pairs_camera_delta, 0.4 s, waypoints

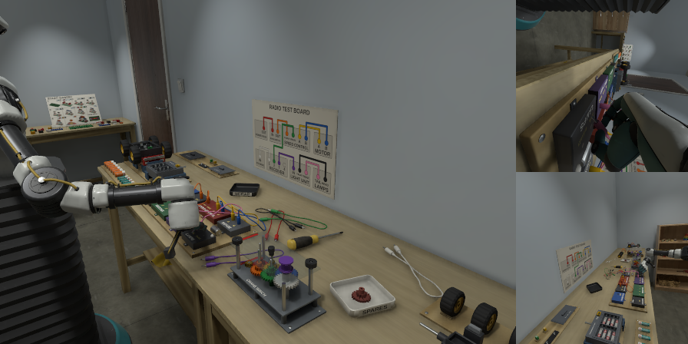R -179 164 1077, 48 34 81, -79 -23 57, 0, tips 20 36 106, 18 56 108, 7 45 62, -10 44 56, -22 42 51. Base. Camera 533, -3 -95 -31

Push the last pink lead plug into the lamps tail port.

position x=+0 y=+10 z=+0 rotation rx=+0.0 ry=+0.0 rz=+0.1 grip=+1 thumb thumb_x=+1 thumb_y=+22 thumb_z=-15 index index_x=+6 index_y=-22 index_z=-17 middle middle_x=+0 middle_y=+0 middle_z=+0 ring ring_x=+0 ring_y=+0 ring_z=+0 little little_x=+0 little_y=+0 little_z=+0 | base forward=+0 left=+0 turn_left=+0.0
